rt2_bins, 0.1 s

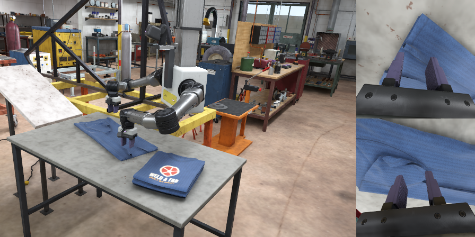R 389 -272 140, 0 -1 -100, -60 80 0, 35. L 413 177 81, 0 0 -100, 63 -77 0, 41. Base. Camera 831 1612 762, -43 -84 -32, -90 43 7

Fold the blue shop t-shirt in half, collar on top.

0 132 139 128 128 129 124 152 130 128 125 128 128 119 143 128 128 128
